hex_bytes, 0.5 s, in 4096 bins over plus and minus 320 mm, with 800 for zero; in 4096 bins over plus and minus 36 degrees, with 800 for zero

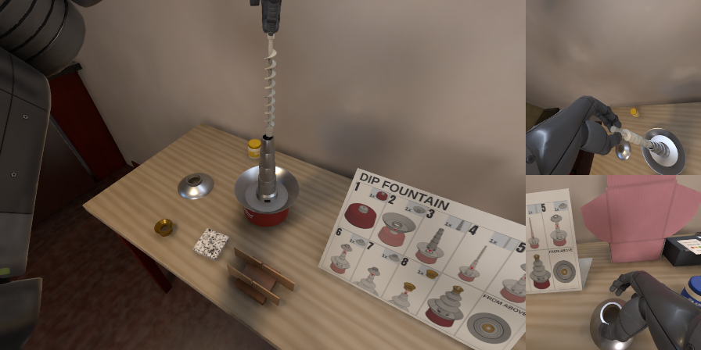R 558 599 -45, -43 75 50, 75 0 66, 60, tips 15 9 125, 24 85 125, 6 85 126, -10 40 66, -21 39 59. L 15 110 499, 0 100 1, 4 1 -100, 4, tips 15 -37 124, 24 -56 125, 7 -57 125, -10 -43 56, -22 -42 51. Base. Head 11 45. Camera 662, 0 70 71, 100 0 0

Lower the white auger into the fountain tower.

8037FD7FF8008008005EC8008008008008008008008008008008008008008008007FD8148A7847801801FFF800800800800800800800800800800800800800800800800800800800800
